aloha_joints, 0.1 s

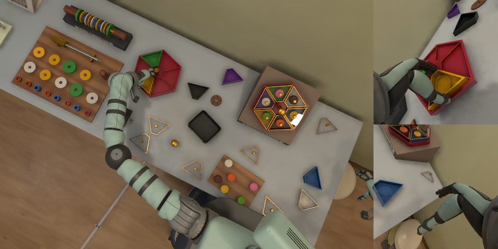R joints 34 108 -19 123 108 -53 32, 476 -333 148, -1 0 -100, 92 39 -1, 81, tips 13 -10 103, 18 89 104, 3 90 105. L joints 25 88 -19 59 141 -63 -37, 503 632 37, 3 -1 -100, -95 30 -3, 67, tips 13 1 104, 20 -80 105, 5 -77 106. Torso joints 152. Base. Camera 219 320 1279, 15 5 -99, 45 -89 2
[0.440, 1.531, -0.338, 1.022, 2.453, -1.097, -0.646, 0.83, 0.013, 0.001, 0.104, 0.020, -0.080, 0.105, 0.005, -0.077, 0.106, 0.594, 1.885, -0.339, 2.141, 1.885, -0.920, 0.554, 1.00, 0.013, -0.010, 0.103, 0.018, 0.089, 0.104, 0.003, 0.090, 0.105, 0.152, 0.000, 0.000, 0.000]

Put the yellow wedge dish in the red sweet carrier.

[0.445, 1.540, -0.339, 1.027, 2.454, -1.104, -0.636, 0.86, 0.013, 0.001, 0.104, 0.020, -0.080, 0.105, 0.005, -0.081, 0.105, 0.594, 1.885, -0.339, 2.141, 1.885, -0.920, 0.554, 1.00, 0.013, -0.010, 0.103, 0.018, 0.089, 0.104, 0.003, 0.090, 0.105, 0.152, 0.000, 0.000, 0.000]
